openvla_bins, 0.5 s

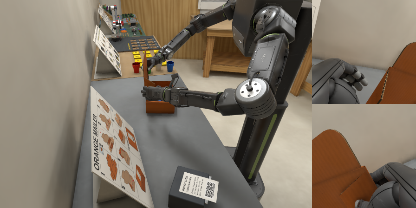R -48 -194 1155, -10 79 -60, -99 -9 6, 2, tips 12 34 102, 19 49 104, 4 49 104, -10 48 103, -22 48 92. L -20 -75 970, -9 -22 97, 99 -7 8, 42, tips 12 -12 104, 17 -66 105, 3 -67 105, -11 -67 102, -23 -68 92. Base. Camera 1463, -1 -82 -57

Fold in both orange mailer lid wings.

128 128 128 128 128 128 0 128 128 128 128 128 128 128 128 128 128 128 128 129 129 128 115 141 113 140 150 144 132 128 128 128 128 128 128 128 128 128 128 128 128 128 128 128 128 128 128
